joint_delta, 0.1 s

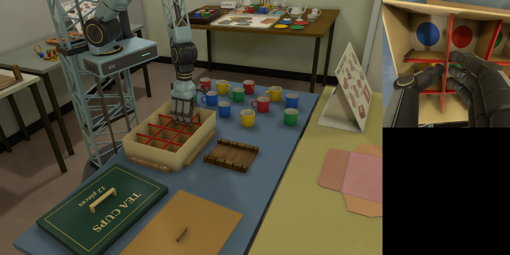R joints -23 38 -24 122 22 24 55, 609 3 74, 2 -10 -99, 32 -94 10, 6, tips 0 -15 176, 30 15 178, 0 14 178, -30 12 178. Torso joints 494. Base. Camera 1525 -778 767, -64 56 -52, 69 72 -8

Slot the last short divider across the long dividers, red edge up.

R481473477501485528511511t500493500i500504500m500505500r500507500 B500500500
